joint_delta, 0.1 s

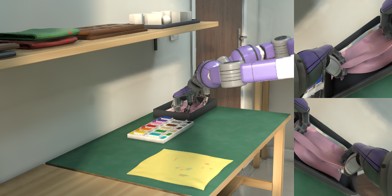R joints 122 28 -104 74 -123 50 -118, 702 -118 22, 5 0 -100, 100 2 5, 14, tips 15 32 124, 23 61 125, 6 62 124, -10 41 62. L joints 115 21 -93 70 49 -59 63, 705 67 22, 5 0 -100, -100 -2 -5, 14, tips 15 -32 124, 23 -62 125, 6 -61 125, -10 -41 62. Torso joints 317. Base. Camera -202 1750 544, 53 -82 -23, -84 -54 -3

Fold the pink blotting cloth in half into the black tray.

R498498500495502498497503t500497501i501503501m500503501r500499502 L499499500497501502499502t500502501i501498500m500498501r500501502 B500500500
